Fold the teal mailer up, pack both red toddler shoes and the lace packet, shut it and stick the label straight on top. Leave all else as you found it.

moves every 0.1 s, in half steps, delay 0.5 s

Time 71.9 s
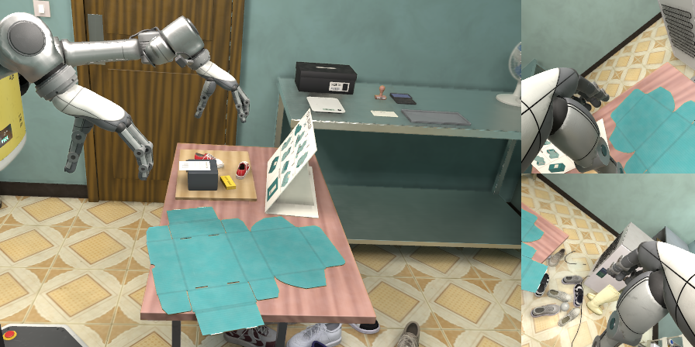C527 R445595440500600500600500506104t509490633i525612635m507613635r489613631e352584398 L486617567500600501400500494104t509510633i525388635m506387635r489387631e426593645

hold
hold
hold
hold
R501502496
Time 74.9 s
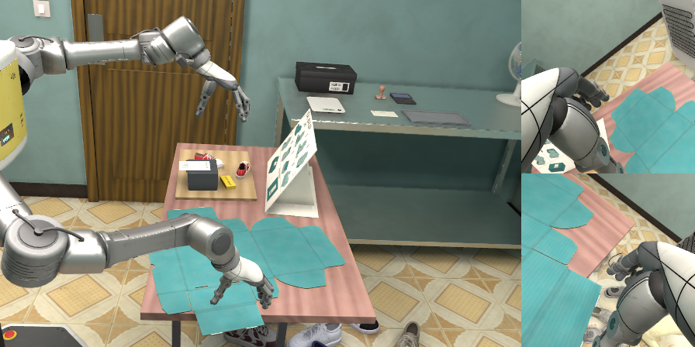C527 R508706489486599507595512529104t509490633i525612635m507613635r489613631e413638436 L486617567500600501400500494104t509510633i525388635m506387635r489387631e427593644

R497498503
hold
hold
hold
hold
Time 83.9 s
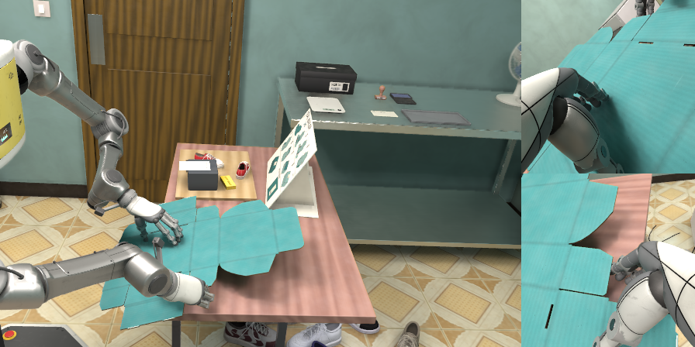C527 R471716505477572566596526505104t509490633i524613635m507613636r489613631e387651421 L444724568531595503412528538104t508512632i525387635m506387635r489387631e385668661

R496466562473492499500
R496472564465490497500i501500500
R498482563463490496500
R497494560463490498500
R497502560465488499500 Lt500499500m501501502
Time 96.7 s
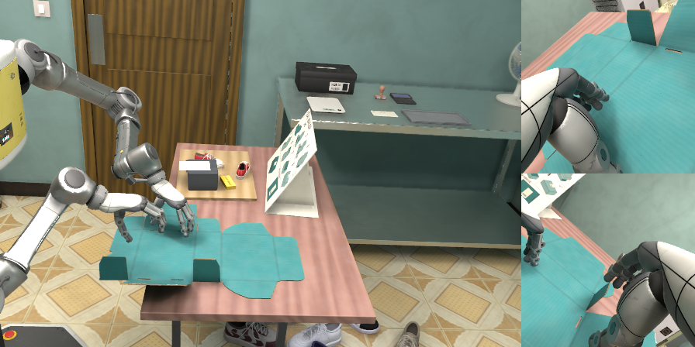C527 R442691534532595503591468525081t511502634i525600636m507600636r489600631e370688453 L450717580493599485404497527104t509510633i525387635m507390636r489387631e390651673

R501600504499486523500 L520500568474480515500
R499598502498488520500 L520502568474480515500
R500574500500492513500 L522502566475480513500
R501546498 L522500566475480513500e498462518
R499530497 L521500566475480513500e508454515
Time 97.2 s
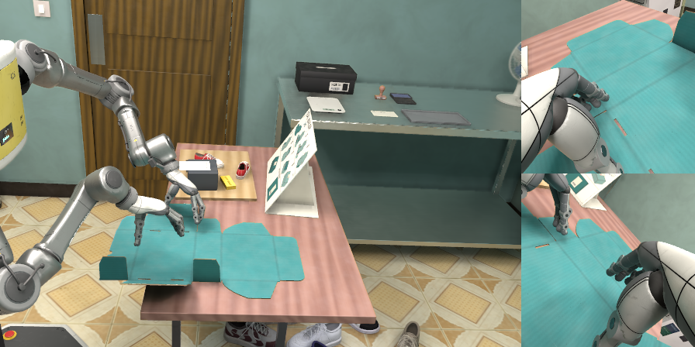C527 R446710544508600500590493543104t509490633i525613635m507612636r489613632e381685458 L456716598485590458401488510104t509510633i525387635m506387636r489387631e381645684

R497526497501502498500 L519500563477480513500
R492516498501502485500 L512498540485488508500
R490512497500500475500 L506498515
R489506496502500469500m500501500
R487508494503500465500e442518491
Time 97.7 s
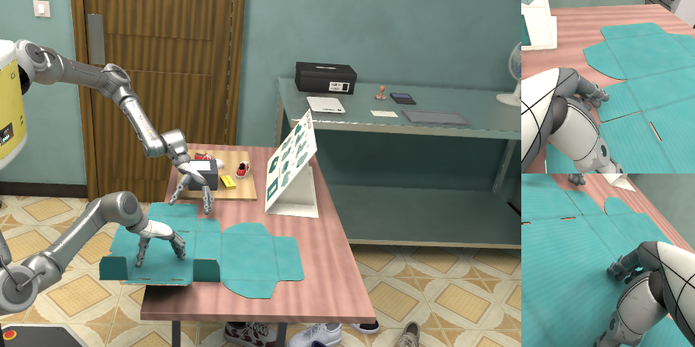C527 R447724545500600500588500548104t509490633i525612635m507612635r489613632e379686458 L462716615484575436403477497104t509510633i525387635m506387636r489387631e378635690

R487508494504500463500t500502501e437518492
R489508494503500465500e438518496 L498498493
R493510496502500475500e456512500 L500500468
R497512497501500490500t500502501m499501501 L503502446
R506512496501500511500 L505502453
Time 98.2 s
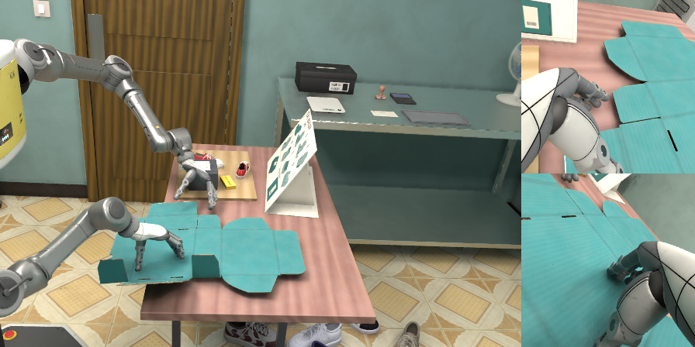C527 R446724545521598501586481547104t509489633i525612635m507612635r489613632e369689457 L464716619485572432404474495104t509510633i525387635m506387636r489387631e380631691

R509514497500500525500 L508500475
R511516497500500534500 L509496484
R509516497499500535500m500501500 L507492477
R508516496499500535500t501504501m501501500 L507484465500500500500
R508516496500500532500 L505478451502500501500
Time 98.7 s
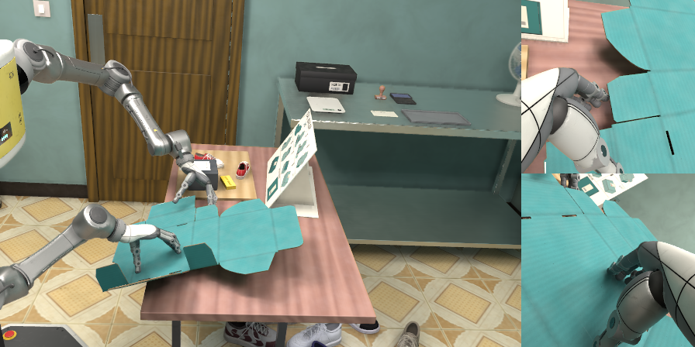C527 R445724545533594501583470548104t509489633i525612635m506613635r489613632e363691457 L464717611485572432404474495104t509510633i524387635m506387636r489387631e380636688

R504514495502500520500t501505502 L504470442515504501500
R497512495 L504466438527508501500i501501501
L506470437535510501500
L505482439537510504500
L505494441535510503500i502501500e570490447
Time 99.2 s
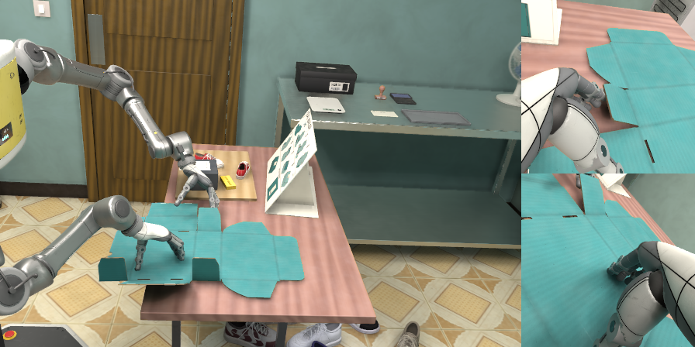C527 R446725545503600499588497548104t509488632i525612635m506613635r489613632e378686458 L466714604485572432404474494104t509510633i524387635m506387636r489387631e382639686

Rt500501500 L503504440535512503500
Rm501499501 L502514442537512502500
Rm501499502 L503524446535510501500i501497499
L503538453525508502500i501495499
Rt500501500 L502548461515506501500i500493498
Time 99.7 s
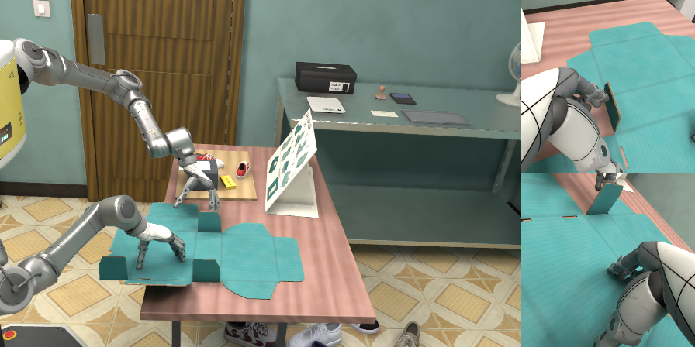C527 R446725545502600501588498548104t509491633i525612635m506614635r489613632e378686458 L468709590479587456404474493104t509510633i525389635m506387636r489387631e395639676

L501536477i500494498
Li499498499
Rm501498501 Li499501500m501499500
L497504501499500502500
Rt500502500 L492498499m502498500
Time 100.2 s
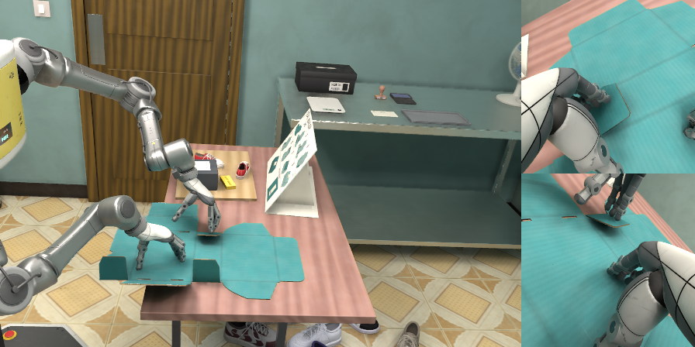C527 R446725545502600501588497548104t509491633i525612635m507613635r489613632e377686458 L468717578476595480404474494104t509510633i526388635m506388636r489387631e408642660

Rt500503500 L468472496
Rt501504501 L442444491498502499500e489478532
L427446497491504489500e466490552
Rm500498502 L425468505484508478500m499501500e440514560
L431494517479510474500
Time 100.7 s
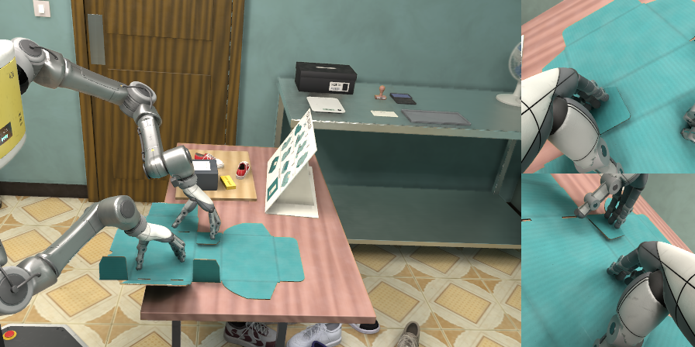C527 R447725545503600501588497548104t509490632i525612635m507613635r489613632e377686458 L467718577476595481403475494104t509510633i525387634m507387635r489387631e408643659

Rm500497502 L440506529477510474500
L446510550475508473500
L448508569474508470500
L446508581474508470500
L444510587473508472500
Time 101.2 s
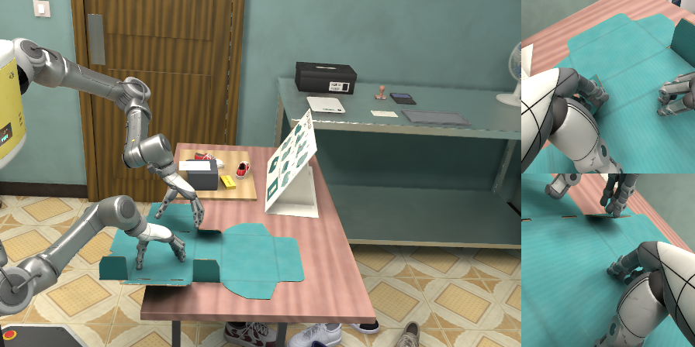C527 R446725545502600501588497548104t509491633i525612635m507614635r489613632e377686458 L452709577488596474401488500104t509510633i525387634m507387635r489387631e397645672

Rm500497501 L445510589471508472500
L446510588471508472500
L448520580473508472500
Rm501496501 L450536570476508471500
L453564552479508468500
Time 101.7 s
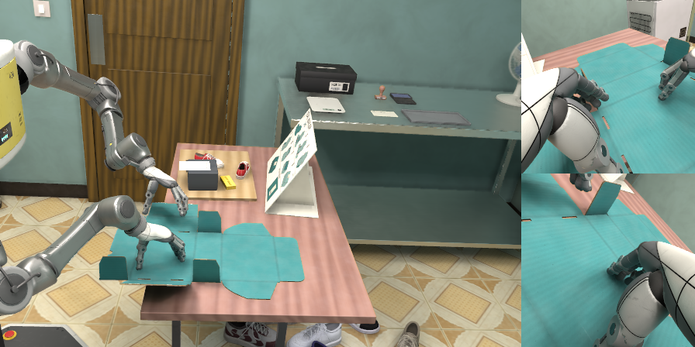C527 R446725545503600501588497548104t509491633i525612635m506613636r489613632e377686458 L439711596510587451402516508104t509510633i525387634m506387635r489387631e362651689

L460582527481506468500
L477560482488502479500
L494520448496498494500
L505474447500498506500
L506442464501500511500
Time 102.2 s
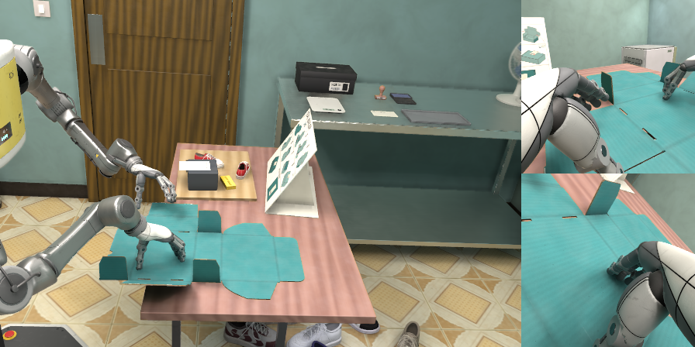C527 R446725545502600501588497548104t509491633i525612635m506614635r489613632e378686458 L428718611524572435409540510104t509510633i525387634m506387635r489387631e318669680

L503430472499500510500
Rm501495502 L504430463500500506500
L502440448507498504500
L505450434516494501500t500498501
L505466426527490501500e587478531
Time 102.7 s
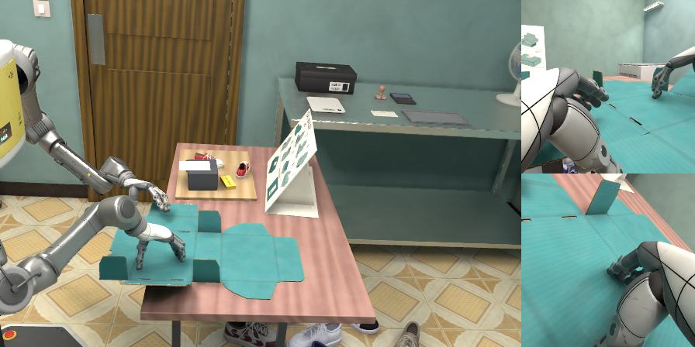C527 R447725545502600501588498548104t509491633i525612635m506613635r489613632e378686458 L426720603528567431411545508104t509512633i525387634m506387635r489387631e314676671

L503480425535488501500t500498501
L505496428537488502500t500497501
L504510430539488502500
L503526434539488502500
L502538437537488504500
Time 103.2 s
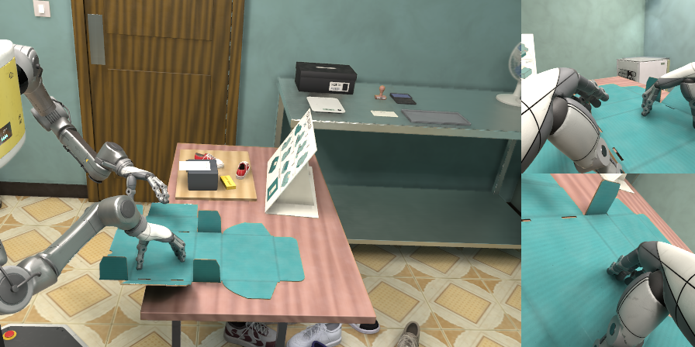C527 R447725545502600501588497548104t509491633i525612635m506613635r489613632e378686458 L428706588528577442409540509104t509511633i525387634m506387635r489387631e328669681

L502552450525492502500e536548434
L501558465e513534454
L499542483
L500516494500500500500
hold
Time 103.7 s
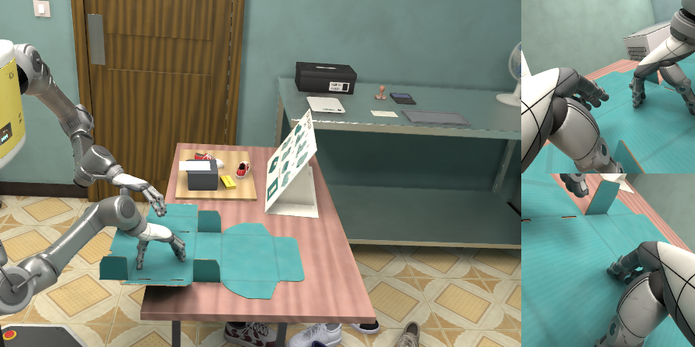C527 R447725545503600501588497548104t509491633i525612635m506613635r489613632e378686458 L428711574531590470407536512104t509510633i525387634m506387635r489387631e350677671

hold
L491456503506498496500t500499500
L479412508509496492500e509494505
L474390517512492489500t500501500e511492504
Rm501494502 L471398530514488490500t500497500i500505501m500502500r500502500e506496502
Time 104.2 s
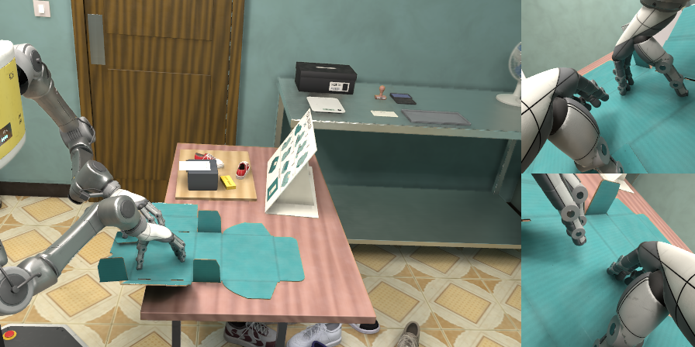C527 R447725545503600501588497548104t509491633i525612635m507613635r489613632e378686458 L429719570531592475407535512104t509510633i525387634m506387635r489387631e352681665

L469424557515478492500t501494500i500509501m500505500r500505500e483498507
L466454586515470492500t501491500i500511501m500508500r500508500e456496519
L469482601514470490500t502490500i500510500m500510500r500510500e436482540
Rm500494502 L475504608511474485500t502490500i500510500m500511500r500511500e429466557
L490532606508484482500t502490500i500510500m500511500r500511500e426444572
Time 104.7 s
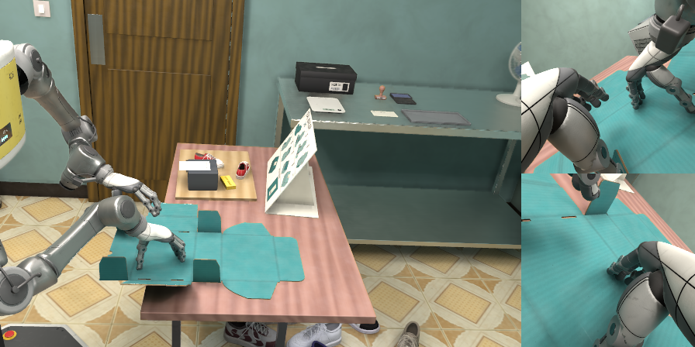C527 R447725545503600501588497548104t509491633i525612635m507613635r489613632e378686458 L423698575538591486409540510102t509507634i525390635m506389635r489388631e354680666

L500554603506492477500i500505500m500511500r500510500e431432576
L505564601502498475500t501494500i500505500m500505500r500505500e442428567
L506566599502500475500m500505500r500505500e453438552
L505570592502500475500t501489500i500506500r500503500e467454536
L505578582502500475500t500500501i500501500m500501500r500501500e480478515
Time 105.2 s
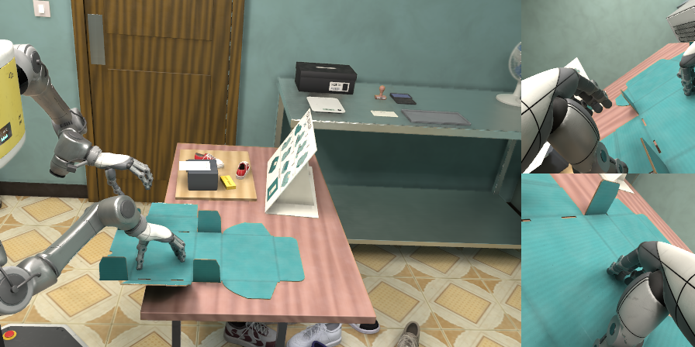C527 R447725545503600501588497548104t509491633i525612635m507613635r489613632e378686458 L419696598549587502413549495072t512493634i525406636m506403635r489403631e339673677

L506592552502500473500t500502500m500501500r500501500e496516486
L511600523502500475500e510548463
R497514497m501494501 L541566503501500484500e531548464
L568516497e542524480
L566466497e535498501
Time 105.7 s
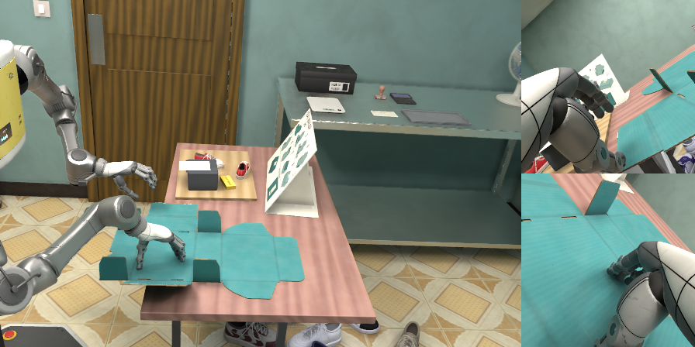C527 R447725545503600501588497548104t509491633i525612635m506613636r489613632e378686458 L421716625569573504428569496057t513484634i525412636m506411635r489410631e328660689

L541438497e518482516
L518420491499500504500e503474522
L508410484499500504500e499474521
R495514496498500506500m501494502 L503410472500500506500e504482514
L505414460500500506500t500498501e511494506
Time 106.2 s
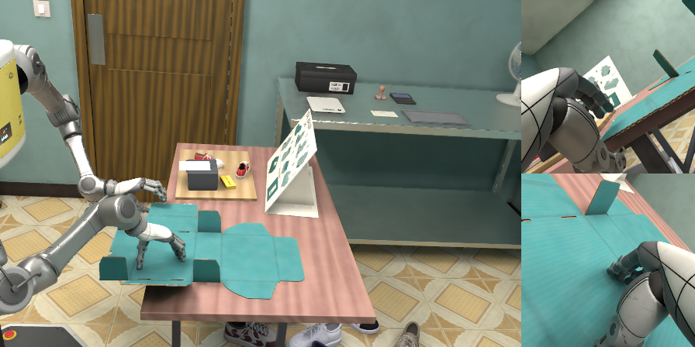C527 R447725545503600501588497548104t509490633i525612635m507612635r489613632e378686458 L433725626576565504435576497060t512487634i525411635m506412635r489411631e335667683

L507416452499500508500t500497501e520504496
L508422444499500508500e530514487
L509434434499500508500e538530473
R497514497m501493502 L510444423499500508500t501496500e548544457
L510454417501500511500e556552445
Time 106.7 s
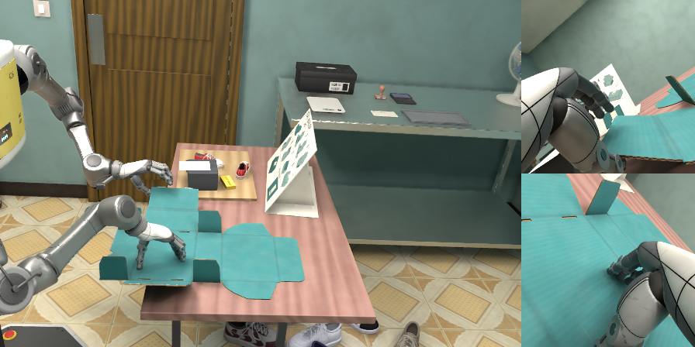C527 R447725545502600501588498548104t509491633i525612635m506613635r489613632e378687458 L435701619572570504431572496062t512489634i525411635m506412635r489411631e336662687

L512462413501500511500e562556434
Rm501492502 L510472411499500508500e564556422
L507482416499500510500t501496500e557550422
L484492459500500513500t501497499e521526461
Rm502492502 L460502506499500515500e483500507
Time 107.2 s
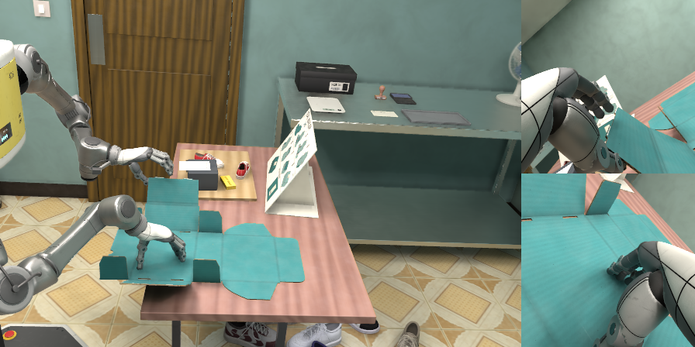C527 R447725545502600501588498547104t509492633i525612635m506614635r489613632e378686458 L437688603566575504425566496060t512488634i525411635m506412635r489411631e346670679

L444510534499500516500e459484535
Rm501492502 L446508537499500516500t500501500e458482537
L465506522499500510500t500502500
Rm501491502 Lt500503501
L500500500
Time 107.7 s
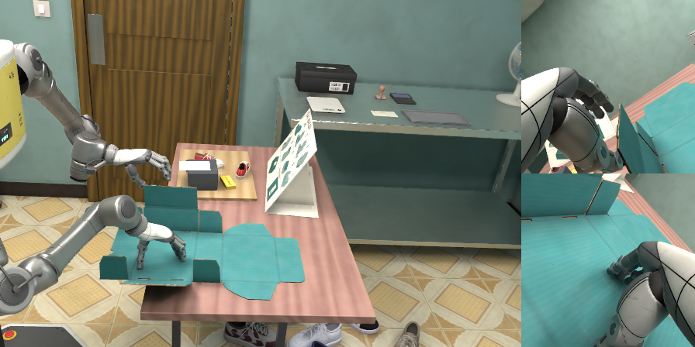C527 R447725545502600501588497547104t509492633i525612635m507613635r489613632e378686458 L434685591557582503418557495056t513484633i525411635m506412635r489411631e354679667

hold
L501500496501502503500
Rm501491502 L514506483506514508500
L526510471509526511500
Rm501490502 L533514464512532514500
